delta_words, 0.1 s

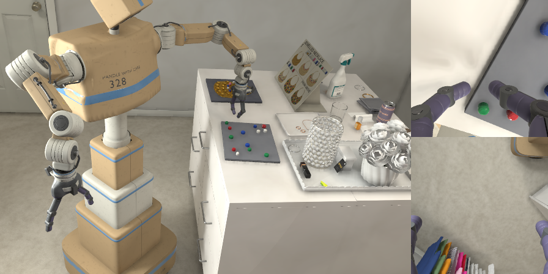R -324 894 853, 0 100 0, 62 0 79, 126, tips 0 -74 146, 0 74 147. L 250 1013 1719, 0 100 0, 51 0 -86, 20, tips 0 18 146, 0 -18 146. Base. Camera 1071, 5 56 83, 100 -9 0

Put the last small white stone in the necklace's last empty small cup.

R right 0 tipaway 0 L left 3 near 53 cw 10 open 1t500500500i500500500 B500500500
